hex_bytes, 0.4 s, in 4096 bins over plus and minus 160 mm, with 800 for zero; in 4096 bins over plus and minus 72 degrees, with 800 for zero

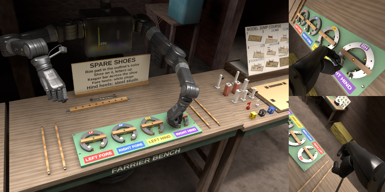R -302 620 789, 1 100 0, 70 0 -72, 10, tips 17 29 106, 17 65 108, 7 43 74, -10 40 66, -22 39 59. L 244 867 968, 37 93 4, 92 -38 10, 6, tips 15 -36 124, 24 -59 126, 6 -55 125, -10 -43 56, -22 -42 51. Base. Camera 920, 4 59 81, 100 -7 0

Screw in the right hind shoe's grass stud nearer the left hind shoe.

7FB800802800800800E6580080080080080080080080080080080080080080080080C8008008035F4CFBFFF7F482480F800800800800800800800800800800800800800800800
